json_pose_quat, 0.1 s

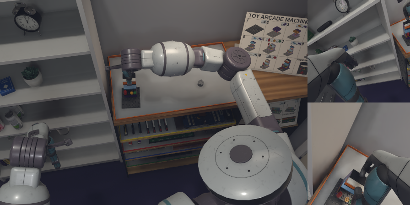R 818 50 141, -7 3 -100, 91 -40 -8, 20, tips 25 30 133, 25 86 136, 9 55 87. L 562 473 275, 0 0 -100, -100 0 0, 119, tips 21 14 152, 30 -130 154, 6 -130 154. Camera 28 340 1183, 49 -26 -83, -47 -88 0
{"right": {"position": [0.818, 0.050, 0.141], "rotation": [0.033, -0.836, -0.547, 0.022], "gripper": 0.020, "thumb": [0.025, 0.030, 0.133], "index": [0.025, 0.086, 0.136], "middle": [0.009, 0.055, 0.087]}, "left": {"position": [0.562, 0.473, 0.275], "rotation": [0.000, 0.707, -0.707, 0.000], "gripper": 0.119, "thumb": [0.021, 0.014, 0.152], "index": [0.030, -0.130, 0.154], "middle": [0.006, -0.130, 0.154]}}

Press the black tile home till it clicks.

{"right": {"position": [0.813, 0.051, 0.138], "rotation": [0.047, -0.836, -0.546, 0.033], "index": [0.025, 0.086, 0.135], "middle": [0.009, 0.055, 0.092]}, "left": {"position": [0.561, 0.473, 0.274]}}
